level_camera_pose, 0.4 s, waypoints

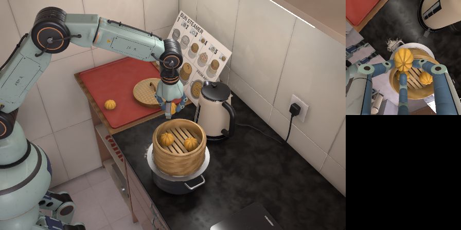R -11 905 941, -1 100 4, 79 3 -61, 34, tips 0 -28 146, 24 15 146, -16 9 143. Base. Camera 1159, 0 70 71, 100 0 0
R497726485499600504579503439034t500500500i500500500m500500500 B500500500

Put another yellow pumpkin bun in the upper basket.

R507726471501600504572502431019t500507498i493491497
